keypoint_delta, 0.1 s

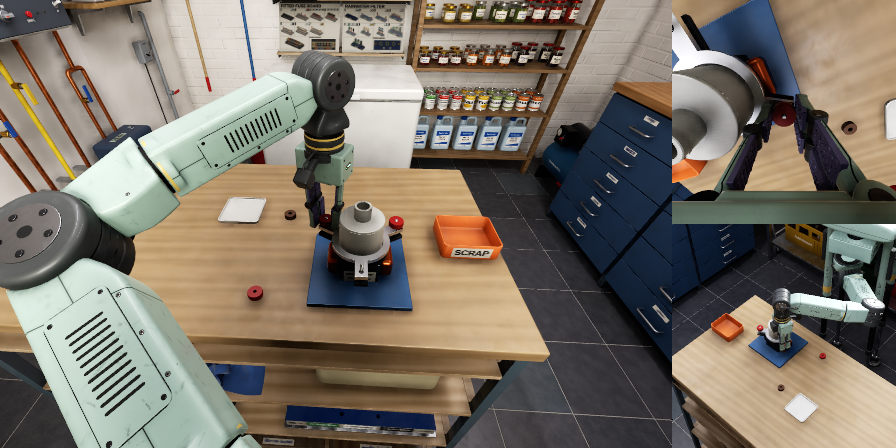R -18 369 455, 0 100 0, -91 0 42, 25. Base. Camera 474, 0 65 76, 100 0 0

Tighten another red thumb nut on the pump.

R501500501514500493486500507 B500500500
